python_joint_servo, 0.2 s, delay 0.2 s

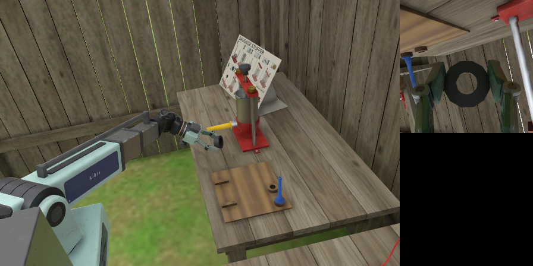R joints 32 74 101 101 -63 -71 111, 524 -521 95, -28 -81 -51, 88 -42 19, 51. Torso joints 656. Base. Camera -569 -367 936, 82 -7 -57, -17 -98 -13
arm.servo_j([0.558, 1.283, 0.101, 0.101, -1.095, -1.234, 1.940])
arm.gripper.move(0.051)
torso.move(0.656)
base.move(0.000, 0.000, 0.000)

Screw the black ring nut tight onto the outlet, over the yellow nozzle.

arm.servo_j([0.410, 1.253, 0.146, 0.146, -1.198, -1.655, 1.138])
arm.gripper.move(0.041)
